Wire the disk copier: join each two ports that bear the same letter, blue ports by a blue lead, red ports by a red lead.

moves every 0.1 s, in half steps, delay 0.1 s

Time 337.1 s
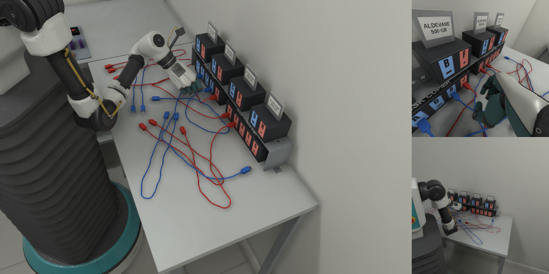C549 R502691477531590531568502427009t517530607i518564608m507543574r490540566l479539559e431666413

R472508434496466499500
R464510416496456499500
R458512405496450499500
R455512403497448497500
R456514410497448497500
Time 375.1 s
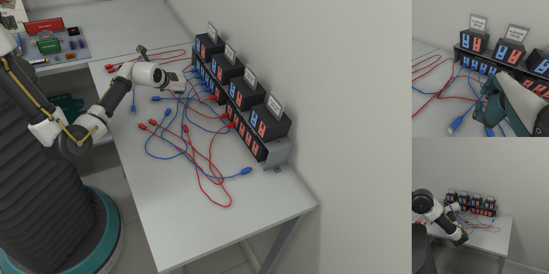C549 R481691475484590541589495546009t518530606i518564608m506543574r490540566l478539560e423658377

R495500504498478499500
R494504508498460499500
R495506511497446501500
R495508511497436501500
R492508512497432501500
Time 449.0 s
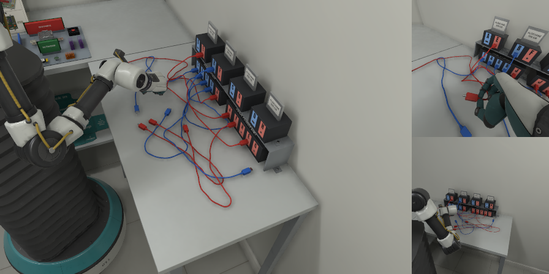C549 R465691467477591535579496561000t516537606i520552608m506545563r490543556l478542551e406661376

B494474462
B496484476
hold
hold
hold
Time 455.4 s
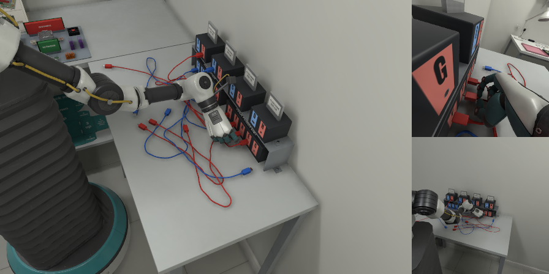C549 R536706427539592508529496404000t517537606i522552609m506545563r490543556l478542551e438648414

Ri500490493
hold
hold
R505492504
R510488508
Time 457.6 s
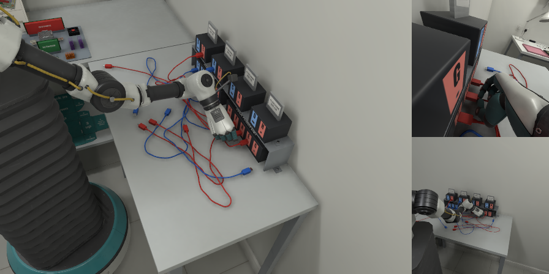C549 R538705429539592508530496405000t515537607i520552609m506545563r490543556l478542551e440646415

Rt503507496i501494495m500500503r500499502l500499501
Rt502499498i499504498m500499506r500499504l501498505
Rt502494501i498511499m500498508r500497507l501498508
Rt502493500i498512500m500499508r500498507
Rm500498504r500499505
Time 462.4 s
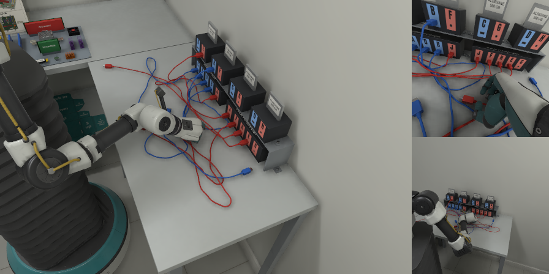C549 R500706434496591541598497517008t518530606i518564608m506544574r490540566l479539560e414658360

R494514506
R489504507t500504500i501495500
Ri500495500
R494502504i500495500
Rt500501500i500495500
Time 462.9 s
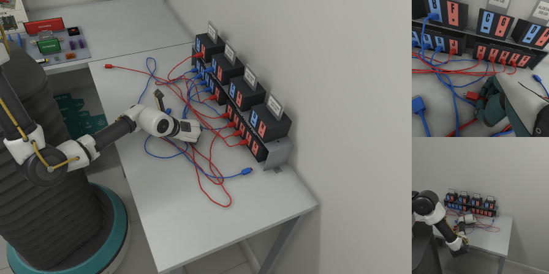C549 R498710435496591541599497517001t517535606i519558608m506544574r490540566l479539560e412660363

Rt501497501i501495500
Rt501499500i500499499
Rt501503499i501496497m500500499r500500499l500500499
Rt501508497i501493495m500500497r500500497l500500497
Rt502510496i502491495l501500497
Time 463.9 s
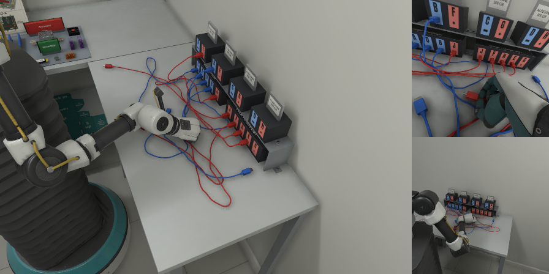C549 R498707435496591541599497516000t517536605i519552607m507544569r490540561l479540555e412660361

R505422523500536500500i500496498m500500497l500500498
R505442544502552501500i499495497m500500497r500501498l500501498
R504456558502564501500t501507497i500494496m500500497l500501498
R507460561502566501500t501508497i501493496m500501498r500501498
R507460563501566498500t502509496i502492495m500501498r499501499l500501499
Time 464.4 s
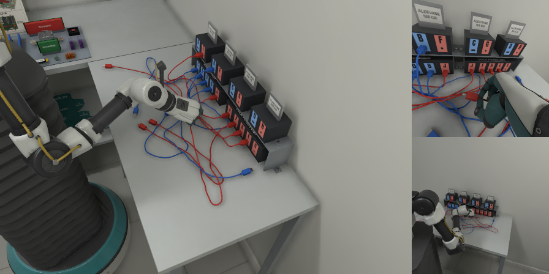C549 R500690441510591541599497483000t517536606i519552608m507544564r490540558l479541552e410664376

R505462561501566498500t502510495i502491494l500501499
R503462560501564498500t502510495i502490494r499502499
R505460561501564498500
R505458563501564498500t501507497i501493496
R507458561501564498500t501506497
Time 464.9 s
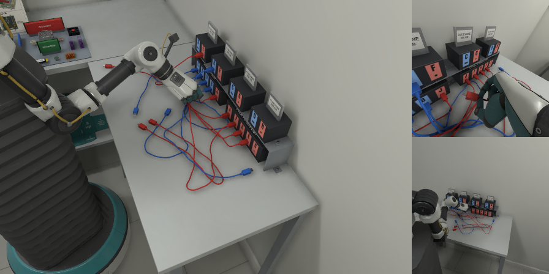C549 R503681456531590530574497433000t517537606i520552608m507545563r490542556l478542551e407663412

R510464560501562498500t501507497
R515472556501556498500
R524496544501538498500t501506498i501494497
R532516531500520500500t501507497i501493496
R532530519t501506498i501494497
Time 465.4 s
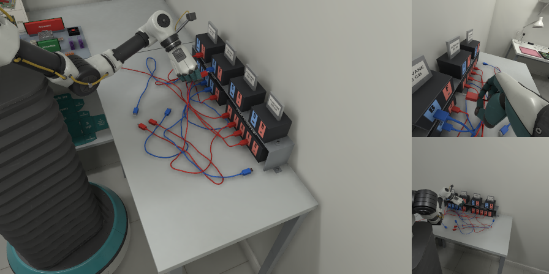C549 R507674469544589512534496406000t517537606i519552608m507545562r490543556l478542551e418648436

R527526513502502501500t502507497i502493496
R515516507t502508496i502492495
Rt502506497i501494496
Rt501505497
Ri498495497
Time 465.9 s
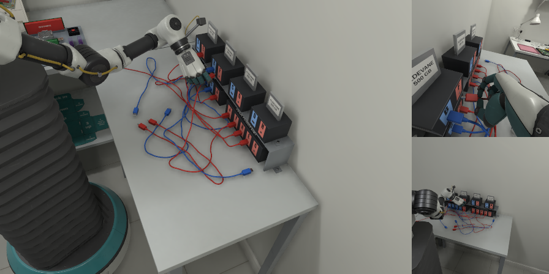C549 R513680472544589511531497405000t517537606i522552608m507545563r490543556l478542551e424643439

hold
hold
hold
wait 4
R496494499
hold
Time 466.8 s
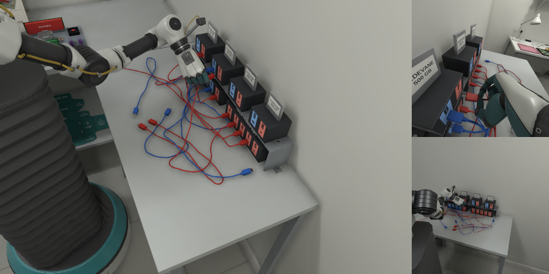C549 R513680472543589511531497405000t516536606i520552608m507545563r490543556l478542551e424643439

hold
R496496501
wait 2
R497498501501508504500
R499498502503518509500
R499498504507524511500
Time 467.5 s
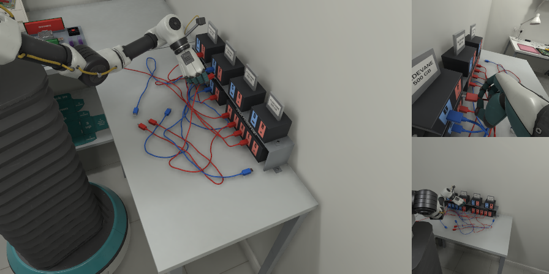C549 R513680472543590511530497405000t516536606i520552608m507545563r490543556l478542551e424643439

R499498504507522511500
R499498504
R503496503501506503500
R504498501
R506494502500500500500
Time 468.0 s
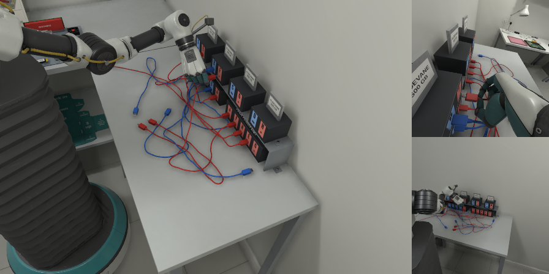C549 R513681473538592509516503401000t516536606i520552608m507545563r490543556l478542551e429635443

R503496503
R503496503
R503494503
R503492503
R503492503t502507497i500493496
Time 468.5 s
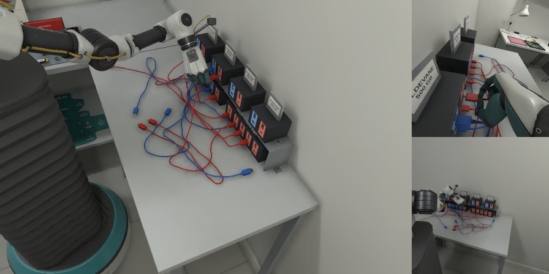C549 R515681474538592508516502401000t516537606i520552608m507545563r490543556l478542551e431633444

Ri501492495
Rt503509496
R502494501i502491494
Rt503510495i500490494
Rt503511494i500489493
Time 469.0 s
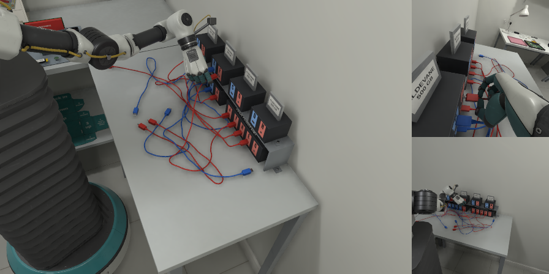C549 R515681474538592508516503401000t516537606i521552608m507545562r490543556l478542551e432632444

hold
hold
hold
R491498495
R484500491
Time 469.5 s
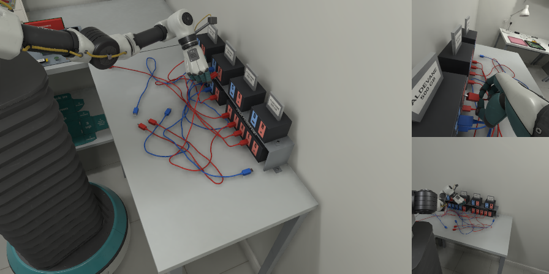C549 R516680474538592509516503401000t515538606i520552608m507545562r490543556l478542551e432632444

R483510488504502501500t503507496i501492495
R489514490506504500500t503505498i501495497
R494512492506504500500
Ri500495497
hold
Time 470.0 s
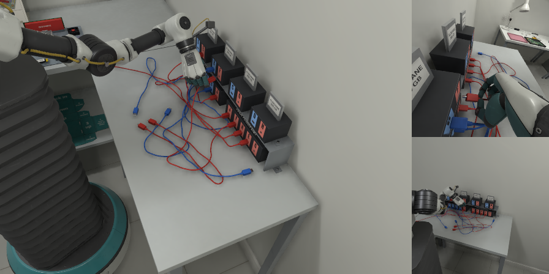C549 R514683472538592511514506401000t516537606i521552608m507545562r490543556l478542551e430636442

hold
hold
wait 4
R498492499494494500500
R500490500487488500500
R501488503485486499500
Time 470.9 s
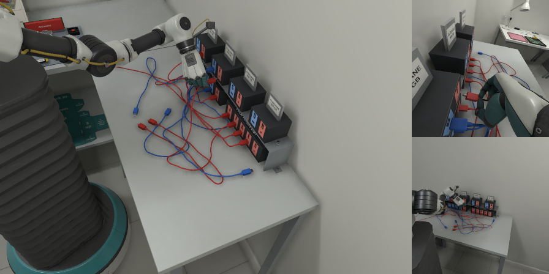C549 R514683472537592510515505401000t516537606i519552609m507545562r490543556l478542551e430636442

R499488502487488500500
R499490502492492499500
R502494501
R503496503
R504496501
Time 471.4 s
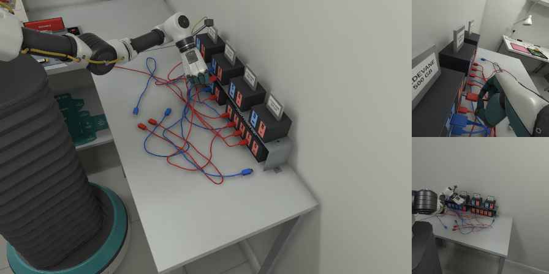C549 R515682472537593505524496403000t516537606i519552609m507545562r490543556l478542551e430635443

R503496503
R504496501
R503496503
Ri501494496
R501492503t502507497i501493496
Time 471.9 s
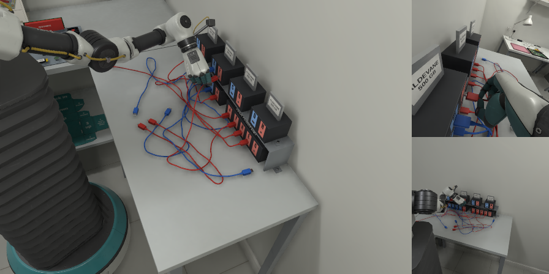C549 R516682473537593505524496403000t516537606i519552609m507545562r490543556l478542551e431633444

R501490503t503508496i502492495
R501488503t503509495i502491494
R501486504t503510495i502490494
R501484504t503511494i501489493
R501486504i502489493
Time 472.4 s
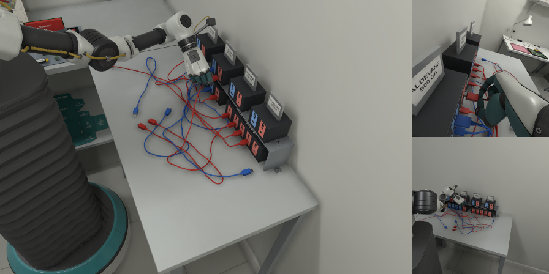C549 R516681473537593505524496403000t516537606i520552608m507545562r490543556l478542551e431633444

hold
hold
R501492503
hold
hold
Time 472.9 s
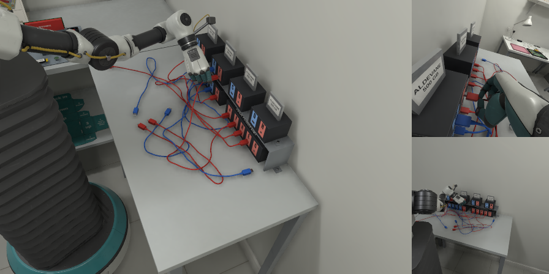C549 R516680473537593505524496403000t515537606i519552608m507545562r490543556l478542551e431632444

R506492506
R512492508
R517490512
R520490515
R525490519
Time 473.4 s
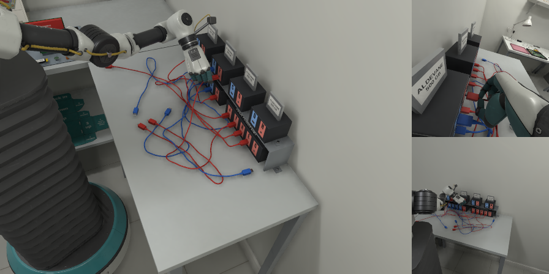C549 R516680474536593505523496403000t515537606i519552608m507545562r490543556l478542551e433630445

R530488518
hold
hold
R514492509
R505492504
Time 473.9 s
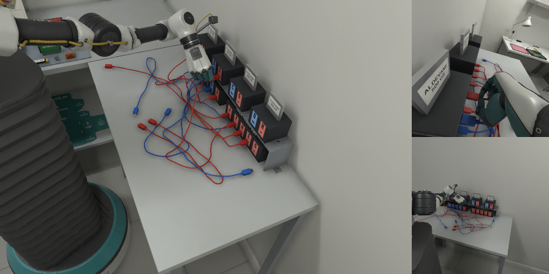C549 R518680475536593504523496403000t515539606i519554608m507545562r490543556l478542551e436623448

R501492498
R497492497
R497492497
R496494499
hold
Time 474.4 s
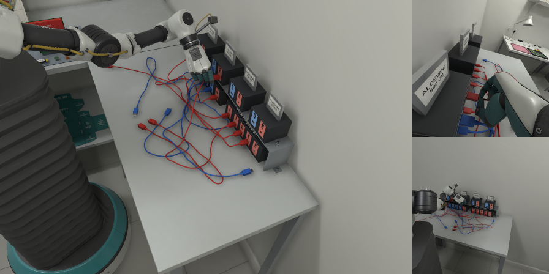C549 R518680474537593506524496403000t515538606i519553608m507545562r490543556l478542551e433631445

hold
Rt503509495i502490494
Rt502506497i501493496
Rt502505498i501494497
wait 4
Rt502503498i500498497m500500502r500499502l500499501
Rt502497500i499506499m500499507r500499504l501499503
Rt502494500i499511499m500500507r500500506l501497506
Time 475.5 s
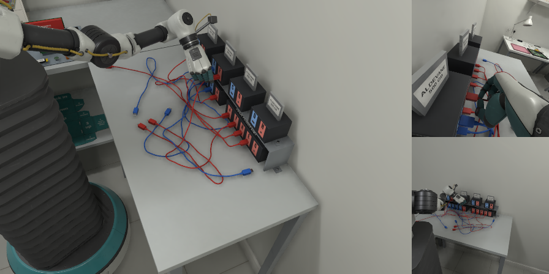C549 R517680474537593505524496403000t516537607i519553608m507545564r490542557l478541552e432631445

Rt502493501i499511500m500499509r500499505l501498507
Rt501494500i499506500r500500502
R498496499t501495500r500500502
Rr500500502l500500501
R497492501
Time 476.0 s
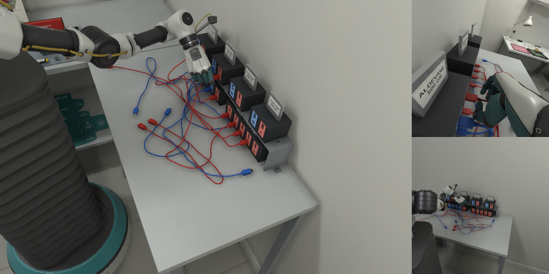C549 R517680474537593505524496403008t517531606i518564608m507543574r490541563l479539559e432631445

R489476501r500500502
R480458496t502497501r500499501
R468454483500492500500r500499501
R459460470500484500500t500501500
R456470460500476500500t499502500
